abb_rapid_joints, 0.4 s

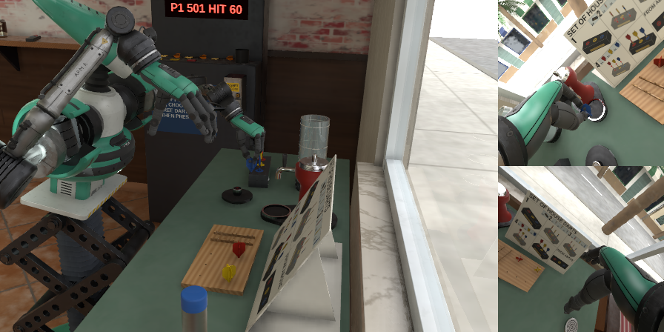R joints 111 79 -49 116 93 -105 36, 403 -326 405, 0 1 -100, 100 0 0, 96, tips 15 -12 123, 21 106 124, 4 106 125, -13 107 122, -28 104 102. L joints 91 66 -73 133 61 -71 53, 474 140 185, 9 -4 -100, -95 29 -10, 0, tips 15 -39 123, 16 -54 125, 6 -45 63, -10 -43 56, -22 -42 50. Torso joints 197. Base. Camera 662 -1153 669, -14 92 -36, 99 16 2
T_ROB_R: MoveAbsJ [111.3,79.2,-49.1,116.5,92.6,-105.5,36.2], vmax, fine, tool0;
T_ROB_R: g_MoveTo 96.0;
T_ROB_R: Set_thumb [15.0,-12.1,123.1];
T_ROB_R: Set_index [21.1,105.7,124.2];
T_ROB_R: Set_middle [4.0,106.3,125.3];
T_ROB_R: Set_ring [-12.5,106.7,121.6];
T_ROB_R: Set_little [-28.1,104.4,102.2];
T_ROB_L: MoveAbsJ [91.3,66.3,-72.9,133.1,60.5,-71.1,53.0], vmax, fine, tool0;
T_ROB_L: g_MoveTo 0.0;
T_ROB_L: Set_thumb [15.1,-39.2,123.2];
T_ROB_L: Set_index [16.4,-54.0,124.7];
T_ROB_L: Set_middle [6.3,-45.3,62.9];
T_ROB_L: Set_ring [-10.5,-43.3,55.5];
T_ROB_L: Set_little [-22.2,-42.1,50.5];
Set_torso [197.4];
Set_base [0.0,0.0,0.0];

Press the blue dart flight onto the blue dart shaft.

T_ROB_R: MoveAbsJ [111.0,79.3,-49.2,116.6,92.5,-105.2,36.2], vmax, fine, tool0;
T_ROB_R: Set_thumb [14.9,-12.0,123.1];
T_ROB_L: MoveAbsJ [87.8,88.1,-69.6,128.7,81.2,-56.3,21.2], vmax, fine, tool0;
T_ROB_L: Set_thumb [18.1,-62.8,112.6];
T_ROB_L: Set_index [21.6,-29.6,112.0];
T_ROB_L: Set_middle [6.3,-45.3,62.8];
T_ROB_L: Set_ring [-10.7,-43.6,55.4];
T_ROB_L: Set_little [-21.7,-42.1,50.4];
Set_torso [199.0];
Set_base [0.1,-0.1,0.0];
